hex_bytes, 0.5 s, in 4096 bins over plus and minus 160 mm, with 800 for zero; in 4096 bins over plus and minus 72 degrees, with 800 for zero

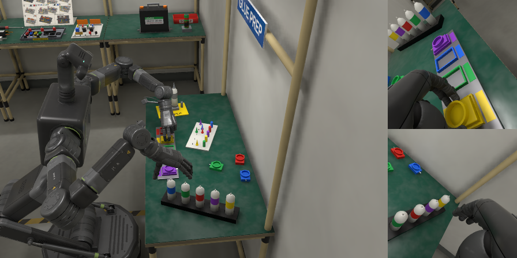R -78 875 912, 0 100 0, 98 0 21, 96, tips 15 -12 123, 21 106 124, 4 106 125, -13 107 122, -28 104 102. L -139 1112 1435, 4 100 -2, -18 2 98, 36, tips 16 -19 124, 24 -70 126, 7 -71 125, -10 -43 56, -22 -42 51. Base. Camera 1898, 0 60 80, 100 0 0

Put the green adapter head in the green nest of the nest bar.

80080080080080080000080080080080080080080080080080080080080080080080080080080080080063F7FF87B80080174D80280175580280480F8427FB80B825800800800
